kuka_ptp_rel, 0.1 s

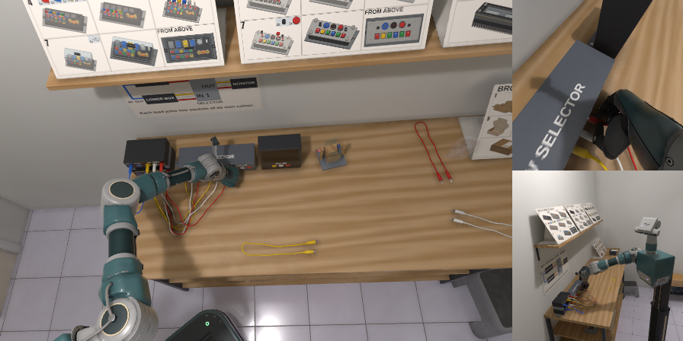R joints 77 15 126 70 -86 -39 43, 435 -580 20, 44 19 -88, -54 -72 -43, 0, tips 13 36 105, 19 56 108, 7 45 62, -10 42 56, -22 42 51. Torso joints 851. Base. Camera -161 -434 1276, 38 -18 -91, -61 -79 -10

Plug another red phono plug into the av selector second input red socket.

; hold
